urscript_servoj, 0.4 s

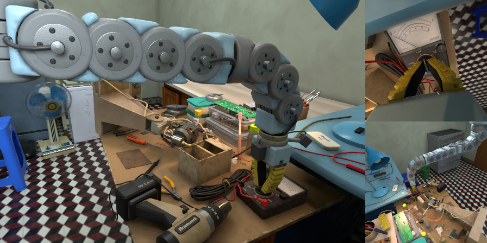R joints 18 28 -9 0 -2 -28 1, 813 -62 48, 0 1 -100, -3 -100 -1, 5. Torso joints 101. Base. Camera 407 -457 429, 38 85 -36, 92 -40 2
servoj([0.3114, 0.4822, -0.1485, 0.0034, -0.0280, -0.4882, 0.0163])
rq_move(241)
set_torso([0.101])
set_base([0.000, 0.000, 0.0000])

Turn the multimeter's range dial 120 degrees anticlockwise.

servoj([0.2866, 0.4784, -0.1339, 0.0092, -0.0312, -0.4927, -0.2378])
rq_move(255)
